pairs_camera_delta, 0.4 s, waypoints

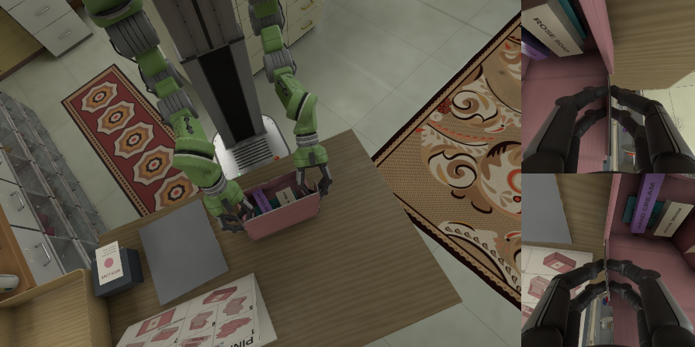R -54 129 725, 33 66 68, 84 -53 10, 0, tips 18 -9 144, 18 4 143, -18 7 143, -18 -6 143. L 160 60 778, 20 94 29, 98 -19 -6, 0, tips 18 7 144, 18 -5 143, -18 -7 144, -18 6 144. Base. Camera 1771, -13 -37 -92

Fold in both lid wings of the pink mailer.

R: position x=+10 y=-9 z=+7 rotation rx=-1.0 ry=+10.2 rz=+18.7 thumb thumb_x=+0 thumb_y=+18 thumb_z=-10 index index_x=+0 index_y=-24 index_z=-16 middle middle_x=+0 middle_y=-26 middle_z=-16 ring ring_x=+0 ring_y=+26 ring_z=-16 | L: position x=-14 y=+4 z=+5 rotation rx=-7.4 ry=-7.2 rz=-19.8 thumb thumb_x=+0 thumb_y=-19 thumb_z=-10 index index_x=+0 index_y=+26 index_z=-16 middle middle_x=+0 middle_y=+29 middle_z=-19 ring ring_x=+0 ring_y=-29 ring_z=-19 | base forward=+0 left=+0 turn_left=+0.0
